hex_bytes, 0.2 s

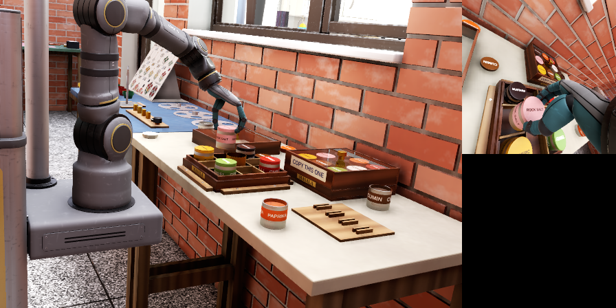R 13 256 1288, 0 100 -1, 97 0 -23, 44, tips 12 11 104, 18 68 105, 3 67 105. Base. Camera 1175, 2 25 97, 100 -9 0

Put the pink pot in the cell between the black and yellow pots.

7FE804850800800800A29800800800800800800800800800800800800
